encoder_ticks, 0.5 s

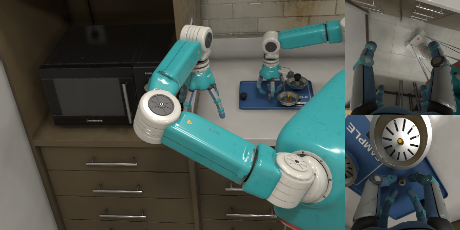R joints 64 71 -71 86 90 -78 -12, 490 -425 37, 0 -1 -100, 77 64 -1, 33, tips 0 -24 123, 24 0 123, 0 23 123, -23 0 123. L joints 108 48 -71 98 -65 98 -14, 405 108 304, 0 0 -100, 0 -100 0, 126, tips 0 73 123, 73 0 123, 0 -73 123, -73 0 123. Torso joints 496. Base. Camera -323 985 1073, 57 -59 -57, -76 -64 -9
2772,2861,1243,3031,3070,1162,1912,33,0,-24,123,24,0,123,0,23,123,-23,0,123,3271,2594,1246,3167,1305,3164,1889,126,0,73,123,73,0,123,0,-73,123,-73,0,123,496,0,0,2048

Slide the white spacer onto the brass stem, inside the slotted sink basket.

2760,2852,1240,3023,3061,1177,1909,22,0,-18,122,18,0,122,0,17,122,-17,0,122,3271,2594,1246,3167,1305,3164,1889,126,0,73,123,73,0,123,0,-73,123,-73,0,123,496,0,0,2048
